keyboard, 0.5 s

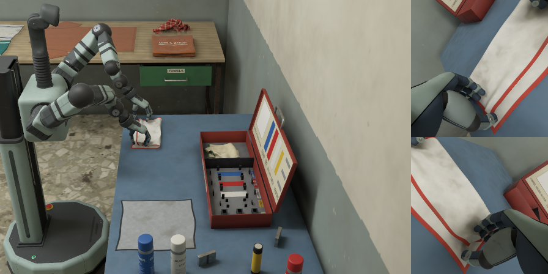R -256 1114 1790, -4 100 1, 98 3 19, 36, tips 12 15 104, 18 64 105, 3 64 106, -11 64 102. L -270 1113 2000, -2 100 0, -100 -2 8, 35, tips 12 -16 104, 18 -63 106, 3 -63 105, -10 -64 102. Base. Camera 1132, 1 52 86, 100 -3 0

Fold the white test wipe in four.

R> a7 s1 L> a6 w1 x1
